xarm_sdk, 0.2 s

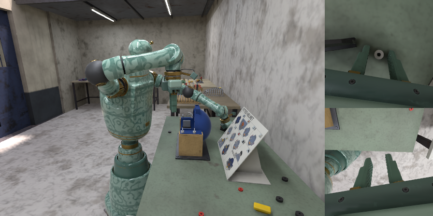R 457 -360 1130, 0 0 -100, 50 -87 0, 27. L 693 315 776, 39 22 -89, 50 -86 0, 36. Base. Camera 689 -1061 1327, -36 90 -26, 93 37 -2
right.set_servo_cartesian([456.6, -359.8, 1130.4, 179.8, -0.1, 30.1])
right.set_gripper_position(207)
left.set_servo_cartesian([693.5, 315.4, 776.4, 179.7, -26.8, 30.3])
left.set_gripper_position(281)
base.move(0.0, 0.0, 0.0)

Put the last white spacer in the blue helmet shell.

right.set_servo_cartesian([456.4, -359.6, 1130.6, 179.8, -0.1, 30.1])
left.set_servo_cartesian([693.7, 315.4, 776.1, 179.7, -26.8, 30.3])
left.set_gripper_position(3)
base.move(0.0, -0.1, 0.0)
